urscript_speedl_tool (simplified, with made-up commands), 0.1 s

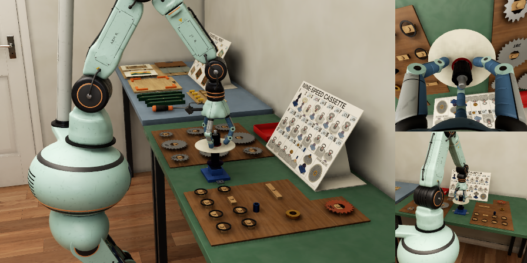R 55 591 1573, 0 100 1, 43 0 90, 53, tips 0 -34 147, 30 17 147, -30 17 147. Base. Camera 718, 0 33 94, 100 1 0

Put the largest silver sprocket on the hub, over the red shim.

speedl(in_tool([0.000, 0.001, -0.100, 0.00, 0.00, 0.00]), a=5)
rq_move(98)
set_thumb([0.000, -0.120, 0.000])
set_index([0.100, 0.060, 0.000])
set_middle([-0.111, 0.059, 0.000])
set_base([0.000, 0.000, 0.00])
